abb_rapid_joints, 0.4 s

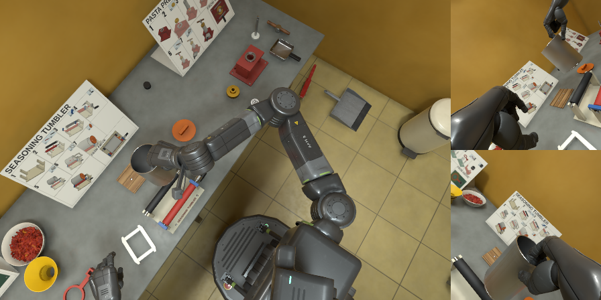R joints 91 36 -74 112 56 -78 59, 515 -60 297, 15 7 -99, 94 29 16, 0, tips 16 40 123, 22 53 125, 6 52 125, -10 43 56, -22 42 51. L joints 47 85 -50 126 72 -24 14, 452 256 240, 38 -26 -89, -74 50 -46, 25, tips 15 -19 124, 15 -75 125, 6 -44 74, -10 -40 66, -21 -39 60. Torso joints 280. Base. Camera 213 5 1225, 17 -23 -96, -82 -58 -1
T_ROB_R: MoveAbsJ [91.5,35.9,-74.4,111.6,55.8,-77.9,59.0], vmax, fine, tool0;
T_ROB_R: g_MoveTo 0.0;
T_ROB_R: Set_thumb [15.6,40.4,123.0];
T_ROB_R: Set_index [21.6,53.3,124.7];
T_ROB_R: Set_middle [5.7,51.7,125.0];
T_ROB_R: Set_ring [-10.0,43.4,55.8];
T_ROB_R: Set_little [-22.0,41.8,51.1];
T_ROB_L: MoveAbsJ [47.5,85.2,-49.5,126.3,71.6,-24.3,14.3], vmax, fine, tool0;
T_ROB_L: g_MoveTo 25.0;
T_ROB_L: Set_thumb [15.0,-19.2,124.3];
T_ROB_L: Set_index [15.1,-74.6,125.4];
T_ROB_L: Set_middle [6.4,-43.8,73.8];
T_ROB_L: Set_ring [-9.9,-40.2,66.4];
T_ROB_L: Set_little [-21.0,-39.4,60.0];
Set_torso [280.0];
Set_base [0.0,0.0,0.0];

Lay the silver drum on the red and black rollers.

T_ROB_R: MoveAbsJ [95.1,27.0,-74.0,98.4,67.5,-94.5,67.2], vmax, fine, tool0;
T_ROB_R: Set_thumb [18.0,75.4,103.1];
T_ROB_R: Set_index [18.9,33.4,114.5];
T_ROB_R: Set_middle [4.5,30.0,110.1];
T_ROB_R: Set_ring [-10.3,42.8,55.9];
T_ROB_R: Set_little [-21.4,41.4,51.0];
T_ROB_L: MoveAbsJ [47.5,85.2,-49.5,126.4,71.5,-24.3,14.4], vmax, fine, tool0;
T_ROB_L: g_MoveTo 25.3;
T_ROB_L: Set_thumb [15.2,-19.4,124.1];
T_ROB_L: Set_index [15.0,-74.7,125.4];
T_ROB_L: Set_middle [5.6,-43.9,74.0];
T_ROB_L: Set_ring [-9.9,-40.2,66.6];
T_ROB_L: Set_little [-20.7,-39.5,60.1];
